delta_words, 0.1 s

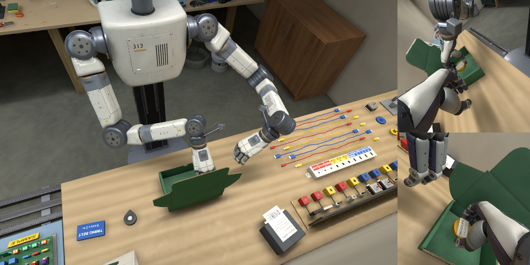R 86 896 442, 0 100 0, 35 0 -94, 49, tips 15 15 124, 21 79 125, 4 79 125, -13 73 122, -27 76 110. L 239 845 501, 0 100 0, 94 0 35, 23, tips 15 -28 124, 21 -65 125, 4 -66 125, -13 -66 122, -27 -69 110. Base. Camera 1002, 5 81 58, 100 -7 0

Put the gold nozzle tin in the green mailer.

R right 16 down 46 near 6 tipaway 0 close 15t501515498i499492500m500494499r500500500l500500500 L right 0 open 1t500500500m500500500r500500500l500500500 B500500500
